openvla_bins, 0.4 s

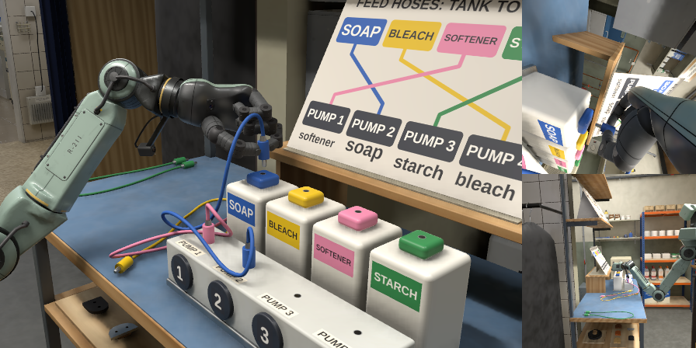R 9 -39 840, 59 54 -60, 79 -26 55, 2, tips 24 40 129, 24 70 131, 8 54 76, -14 51 67. Base. Camera 443, 0 -95 -32

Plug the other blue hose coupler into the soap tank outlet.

127 133 130 130 125 136 0 128 128 128 128 128 128 128 128 128 128 128 128 128 128 128
